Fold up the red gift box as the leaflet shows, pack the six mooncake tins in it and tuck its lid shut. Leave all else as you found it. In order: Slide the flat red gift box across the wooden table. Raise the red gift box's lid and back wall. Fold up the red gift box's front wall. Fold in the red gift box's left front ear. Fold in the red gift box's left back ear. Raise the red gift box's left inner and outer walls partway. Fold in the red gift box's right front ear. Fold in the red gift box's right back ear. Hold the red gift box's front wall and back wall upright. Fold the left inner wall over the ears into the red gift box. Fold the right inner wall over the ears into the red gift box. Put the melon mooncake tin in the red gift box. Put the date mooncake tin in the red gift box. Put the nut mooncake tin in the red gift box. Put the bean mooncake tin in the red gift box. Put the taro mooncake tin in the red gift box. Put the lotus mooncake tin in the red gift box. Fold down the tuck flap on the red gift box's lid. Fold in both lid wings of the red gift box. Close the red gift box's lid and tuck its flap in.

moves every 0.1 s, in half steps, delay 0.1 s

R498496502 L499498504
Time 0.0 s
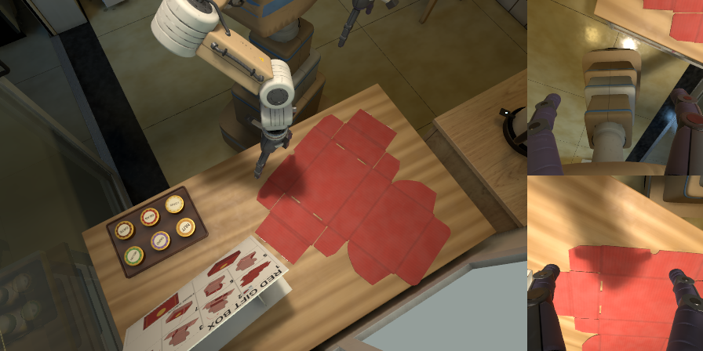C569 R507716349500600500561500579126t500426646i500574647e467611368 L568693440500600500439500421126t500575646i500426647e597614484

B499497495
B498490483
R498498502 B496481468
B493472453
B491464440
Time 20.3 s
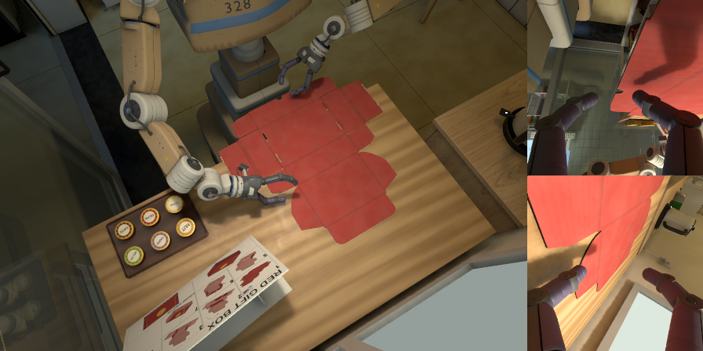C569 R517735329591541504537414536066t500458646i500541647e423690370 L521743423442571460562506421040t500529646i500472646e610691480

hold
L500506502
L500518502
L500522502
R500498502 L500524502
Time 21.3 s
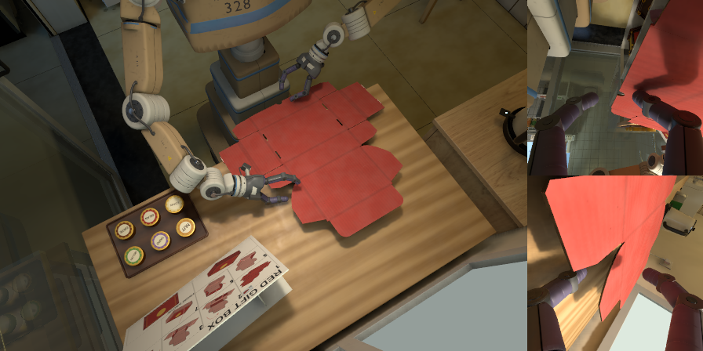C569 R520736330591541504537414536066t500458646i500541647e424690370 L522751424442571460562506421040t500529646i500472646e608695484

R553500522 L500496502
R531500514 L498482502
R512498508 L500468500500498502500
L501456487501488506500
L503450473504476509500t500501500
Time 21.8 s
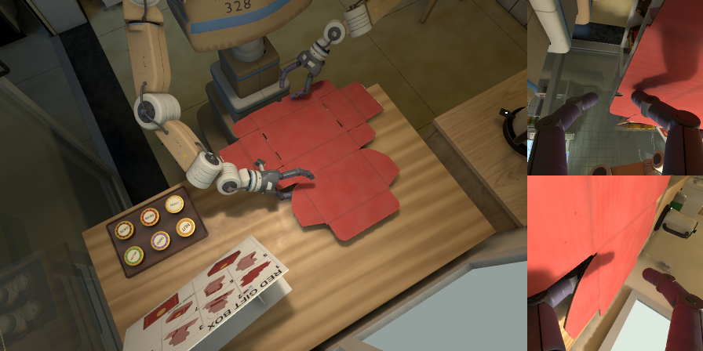C569 R529737333591541504537414536066t500458646i500541647e431692371 L522746422442570458564507424038t500527646i500472646e609693483

L502454463505466513500
L504460452503458516500
L508476441502456518500
Rt500501500 L510490431500458520500
L509498427500458520500
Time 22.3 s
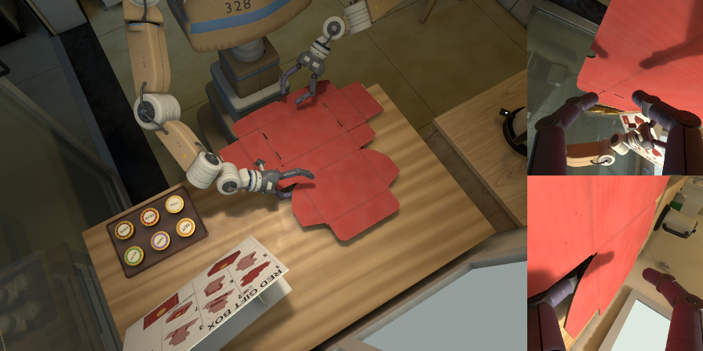C569 R529737333591541504537414536066t500458646i500541647e431692371 L524738410449564443583519448039t500528646i500472646e608694480

L510500422498456521500
L509502425498456521500
L509504427498458519500e462534483
L508516439499466515500
L507528454499474513500
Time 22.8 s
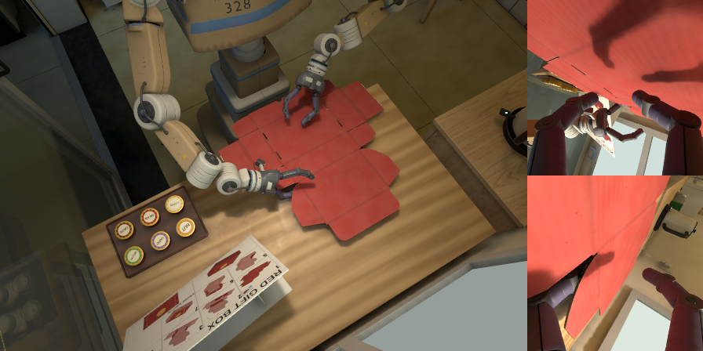C569 R529737333591541504537414536066t500458646i500541647e431692371 L527739389463556426592535481039t500528646i500472646e599703478

L503534477497484507500
R499492504498498500500 L501530494
R495476513490488500500 L498520502
R490458520480478502500 L497514505t500504502
R484456524474470501500 Lt500506502
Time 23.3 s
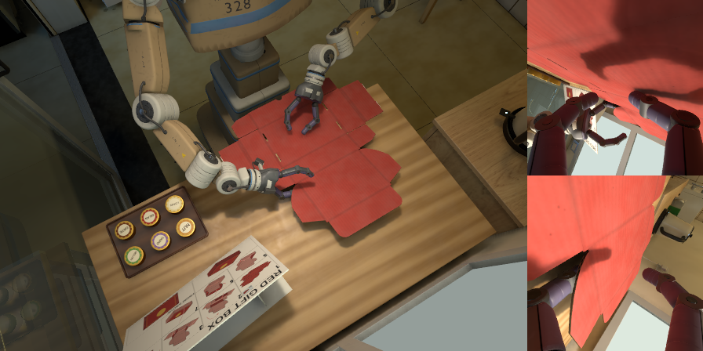C569 R528733335590542508535417545068t500456646i500541647e429690370 L528744384469553421592539490034t500523644i500472646e594708478

R485462526471466500500t500503500 Lt500508503
R485468526472466502500t500504500 Lt500509503
R485468526472466502500 Lt500511503
R483472526471466500500t500505500 Lt500511503
R479478529471466498500 Lt500512504
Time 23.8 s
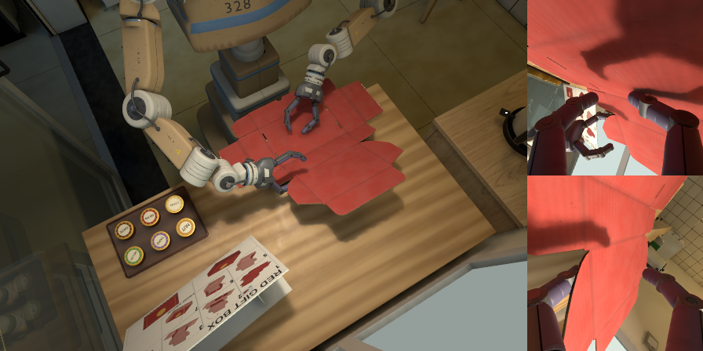C569 R525726341586546522519431570068t500456646i500541647e428683367 L528744384469553421592539490035t500523644i500472646e594708478

R477482529473466495500t500506500 Lt500513504
R477482529473466495500 Lt500513503
R477484527473466495500 Lt500513503
R477486529473466495500t500505500 Lt500513503
R474488534470466494500 Lt500514503
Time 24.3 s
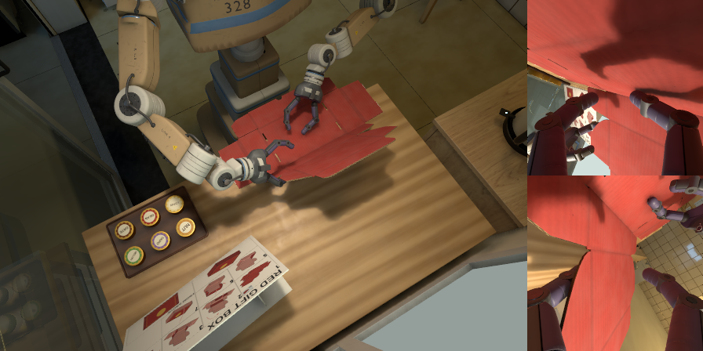C569 R518722348578551536489453588066t500458646i500541647e426675364 L527744384469553421592539490037t500526646i500472646e594708478

R471492537470468492500
R468496541471470490500 Lt500515502
R464500544471472488500 Lt500515502
R463504547470472486500 Lt500516502
R463506548473474487500t500504499
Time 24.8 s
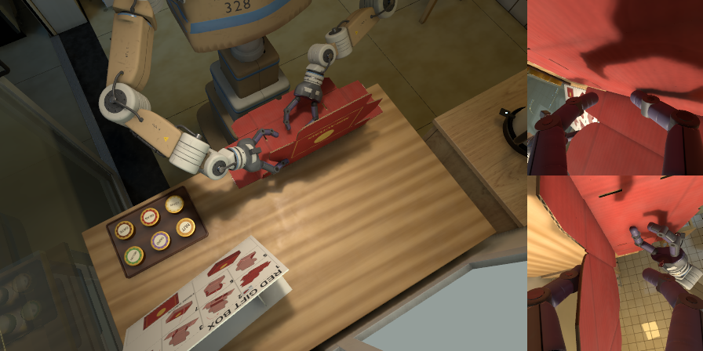C569 R511722358573554541464478591065t500459646i500541647e418673364 L527744384469553421592539490038t500527646i500472646e594708478

R465512548478480490500
R469518547482488491500 Lt500516502
R469524549484490491500
R471522547484492493500t500502500
R482514530
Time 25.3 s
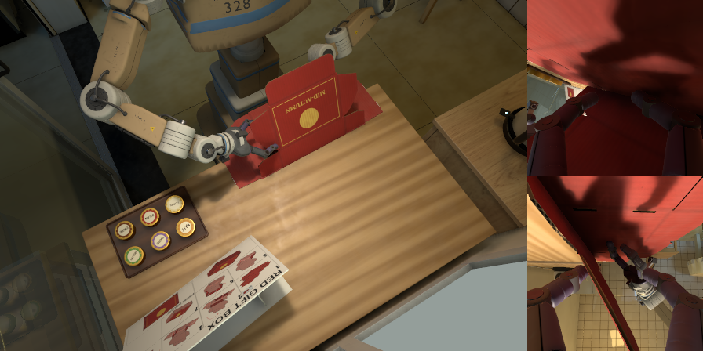C569 R502727370572555542450500587064t500460646i500541647e405676368 L527743384468553421592539490039t500527645i500472646e594708478

R495502513
hold
Rt500502500
R502498500i500496500 Lt500515503
R514488481507502503500t500501500i500488500
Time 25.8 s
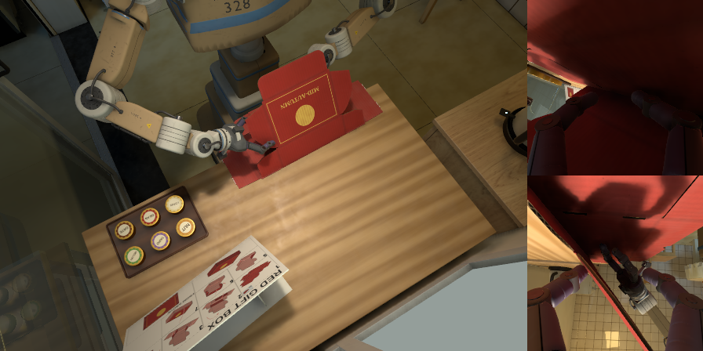C569 R500728372572556541450502586065t500459646i500541647e401677369 L527743384469553421592539490039t500527645i500472646e594708478

R530476455513506505500t500501500i500488500
R539470441520512510500t500506499i500493499
R543472440525516511500
R545480440530524514500t500512499i500494499 Lt500514502
R546490437536532517500t500511499i500492498
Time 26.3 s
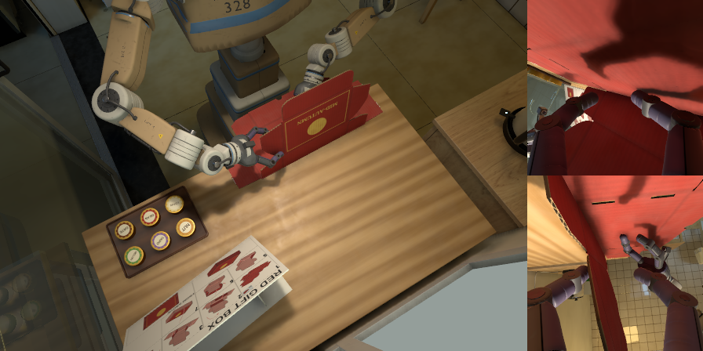C569 R510722358573554543461481590047t500466645i500530646e418673364 L527743384469553421592539490038t500527646i500472646e594708478

R543500442539540519500t500510499i500490498
R540506449538542517500t500510499i500489498
R534512456537544513500t500499501i500504502 Lt500515503
R529516463537546509500
R517516466534544507500
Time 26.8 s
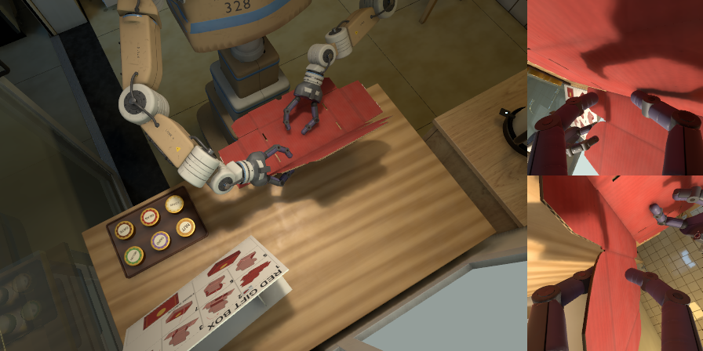C569 R519724345579550535494449586029t500475645i500521645e430674363 L527744384469553421592539490038t500527645i500472646e594708478

R502512463532538506500i500504501
R472500465519524502500
R440490465508512500500
R420484468
R418482470500500502500 L502512502
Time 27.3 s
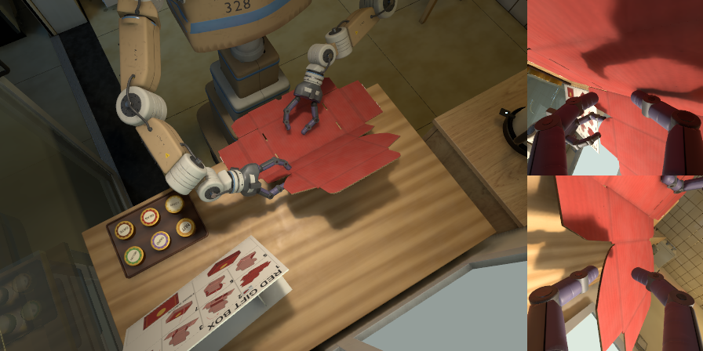C569 R513725335585547525515434573039t500472646i500527647e427677364 L527743384469553421592539490038t500527646i500472646e594708478

R445484509508504511500 L501482506502504498500
R473486557517510523500 L503444514499508494500
R488484582521512530500 L500440531489520484500t500505500
R492484589521514532500 L500466549480532472500t500491498
R502490589521514532500 L500490559474538464500t500489498
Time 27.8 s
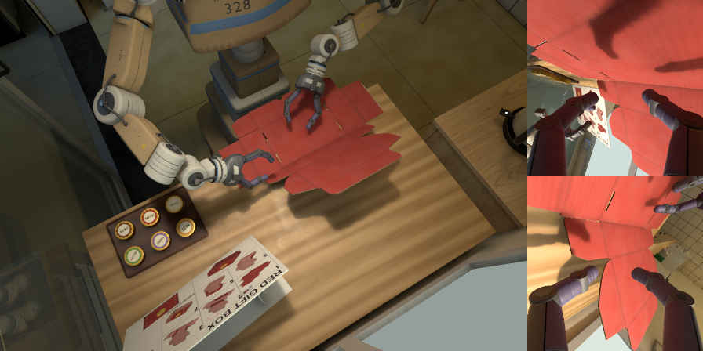C569 R502722343578558525532430563039t500472646i500527647e412678366 L527735388466553422593530479051t500540648i500472646e597705478

R518496586521514530500e507494494 L500498559474538463500t500491499
R539504578518512527500e530488488 L500500559474538463500
R552512565513510524500e550488486 L500498557474538463500t500498500
R563518558510508520500e569494486 L500498557474538463500
R566518552508508519500 L499500555474536464500
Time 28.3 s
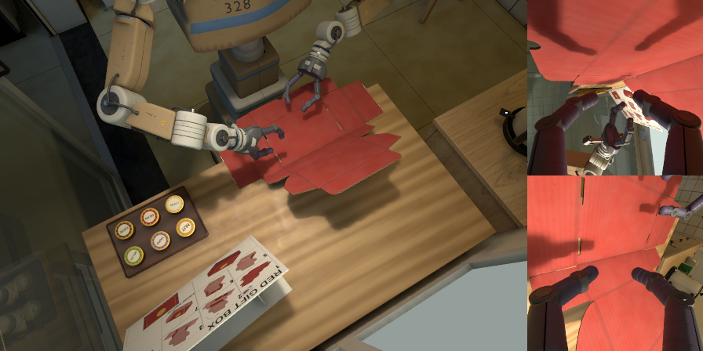C569 R510724363564572526556433548039t500472646i500527647e415678366 L527734403456548424583490446040t500529646i500472646e604702490

R568520551506508519500 L500500557474538463500
R565520550506508517500 L500498557474538463500
R560524545505508515500 L498498558474538463500
R550530537503506514500 L497498556476538464500
R534538528502504510500 L497500556476538462500
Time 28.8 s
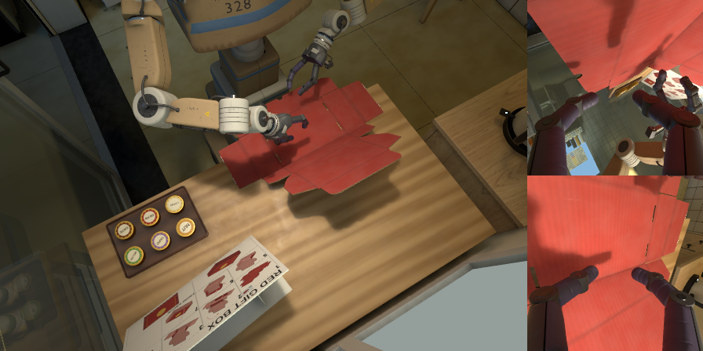C569 R527731375554580527570440539039t500472646i500527647e435679365 L527734418447547429552452429040t500529646i500472646e609697500

R522542520501504506500 L499502553474538463500
R508540511 L500518539479532470500
R501534506 L503542524485524479500
R498528500500500500500 L505558505491512488500
R498522500 L505560493
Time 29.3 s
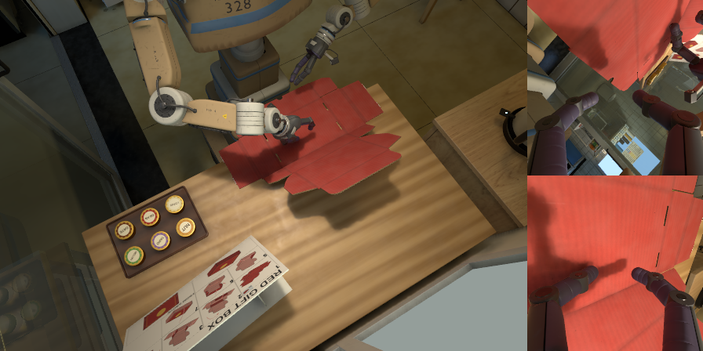C569 R531742378551582526573443538039t500472646i500527647e443683368 L528741428441550436516430431040t500529646i500472646e612693507

R498514500t500498501 L503542493e493512487
Rt500495502 L501518496e500502490
Rt500492503
Rt500490503 L500498500
Rt500488504
R499506504t500487504 L509496492
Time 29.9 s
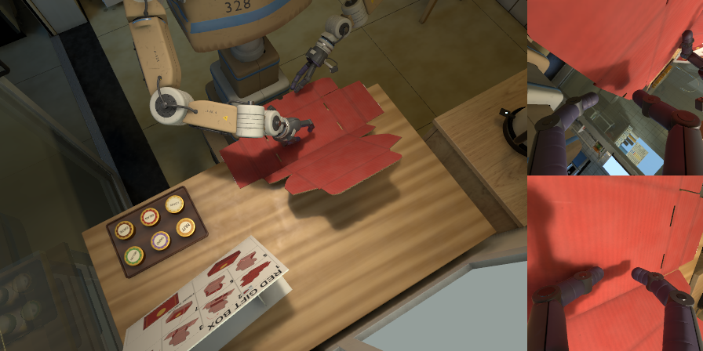C569 R531743378551582526573443538032t500479644i500527647e444683369 L528748427442550436515429431040t500529646i500472646e610695506

Rt500486504 L520496478500502500500
Rt500485504 L526498468
Rt500483504 L526496466500502500500
Rt500482504 L518482478502504498500
Rt500481504 L506460491504506497500
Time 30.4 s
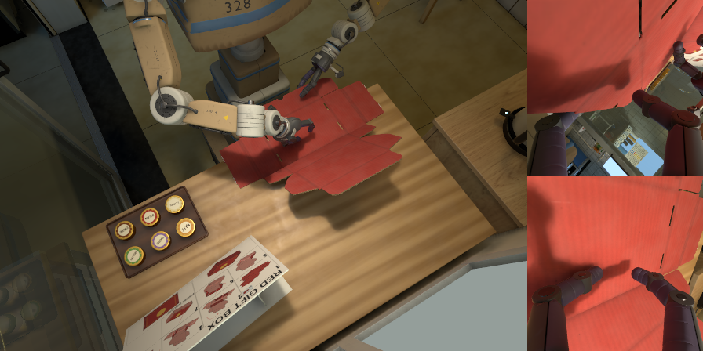C569 R532743378551582526573443538033t500477644i500527647e444683369 L533748421441550437514429431040t500529646i500472646e612693503

Rt500480504 L501448494504508497500
Rt500479504 L502444489503508495500i500501500
Rt500479504 L504446481505510495500i500504500
Rt500477504 L509448474505512495500i500507499
Rt500476503 L513454465507512493500i500510499
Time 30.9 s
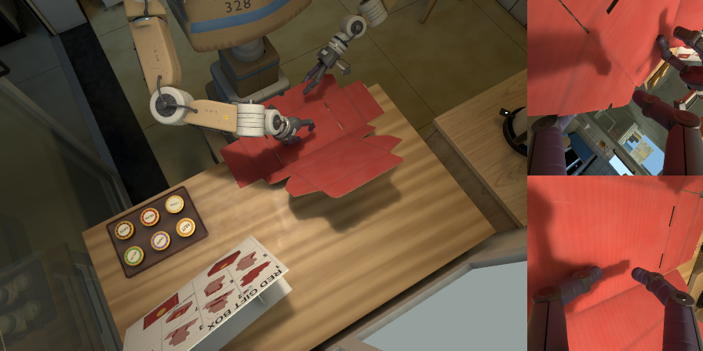C569 R532742378551582526573443538034t500477645i500527647e444683369 L535737418439554442507431428048t500529646i500465648e616686497

Rt500476503 L515462456507512493500i500513498
Rt500476503 L518472451506514491500i500515497
L520480449506514491500i500517497
Rt500477502 L522490448507510493500i500518497
L522500448505508493500i500518496
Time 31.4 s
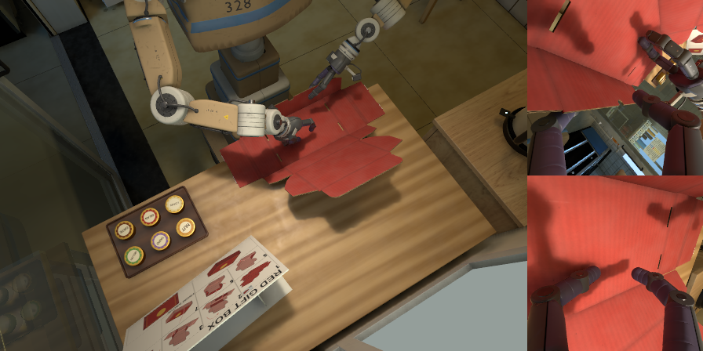C569 R532742378551582526573443538036t500475645i500527647e444683369 L539730408436561453493435424047t500529646i500466647e617678484

Rt500476502 L521510453505506493500i500516496
L518518458505502493500
L512516471503500493500
Li500505499
Rt500477503 L493492514496498501500i500501500
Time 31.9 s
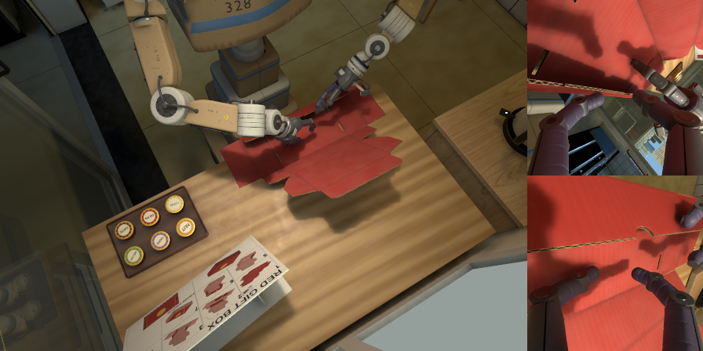C569 R533742378552582526572442538037t500474645i500527647e444683369 L544732397438567459487439422032t500529646i500480644e615676473

L481480539493496506500i500499501
L481480557493494507500i500497502
L491490567493490507500i500494502
L506500568493488507500i500494502e519500584
L517508570494490509500i500494501
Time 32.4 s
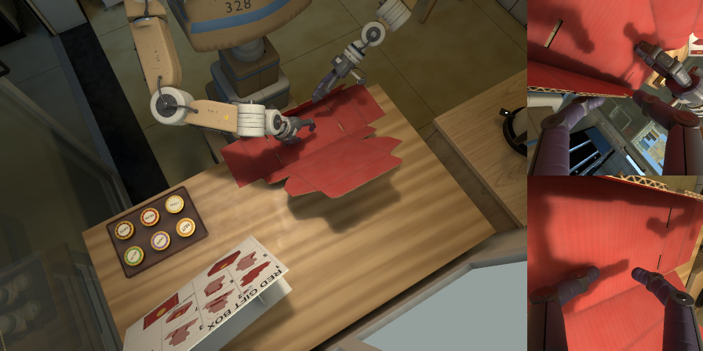C569 R533742378552582526572442538037t500474645i500527647e444683369 L542729409437561452494435424034t500529646i500478646e619677489

L525514562496490511500i500495501
L534518556500490510500
L539522539511488512500i500498500
L541526522522486518500
L543530510529486521500
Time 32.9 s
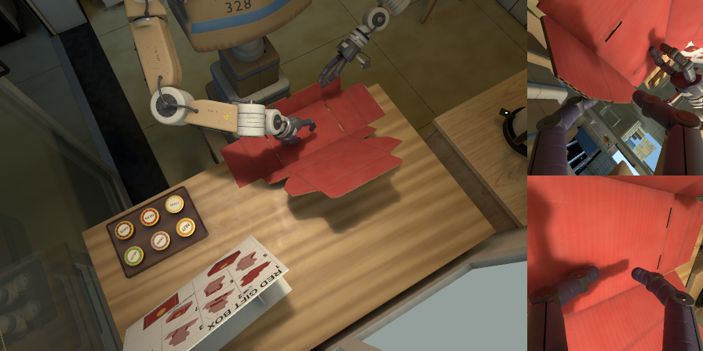C569 R533742378552582526572442538037t500474645i500527647e444683369 L550733422437557447507436424040t500529646i500473647e620675505

Rt500478503 L544530507529486521500
L544528507529486521500
L542528508529486521500
L530520506521490514500
L511508504511496506500
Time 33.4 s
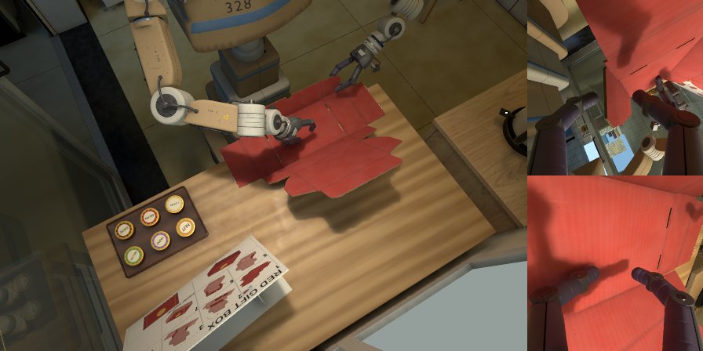C569 R533742378552582526572442538037t500474645i500527647e444683369 L562742424433557453528460412040t500529646i500472647e620675506

L500498500
hold
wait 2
L496498501
L496498499
hold
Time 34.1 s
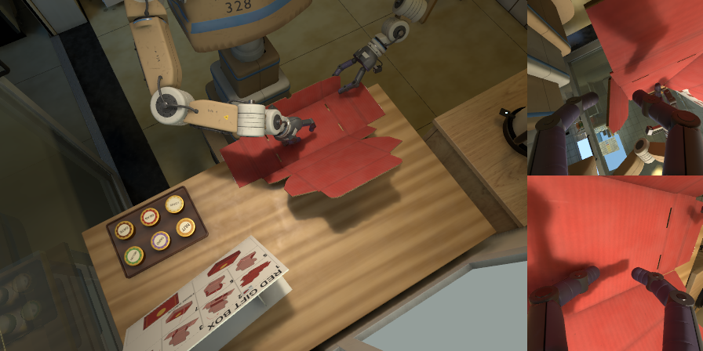C569 R533742378552582526572442538037t500474645i500527647e444683369 L564743424432557455530466411040t500529646i500472647e620675505

hold
hold
L512492481505498503500
L526486458509498506500
L526482439516498509500
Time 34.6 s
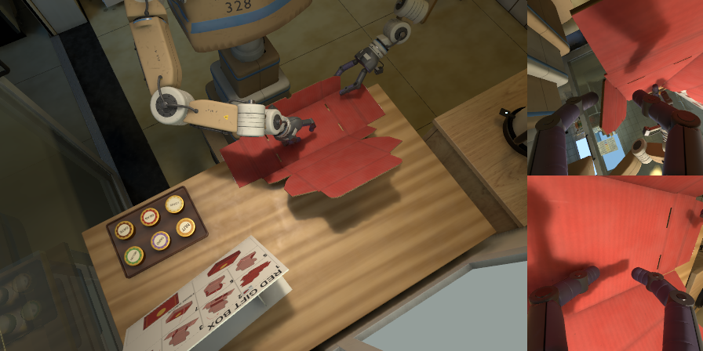C569 R533742378552582526572442538037t500474645i500527647e444683369 L565742422431557455531468411040t500529646i500472647e620676504

L517482433520498510500
L493480428522500510500
L470482424524502505500
L445488432521506502500i500502500
L430496447518510498500i500503500
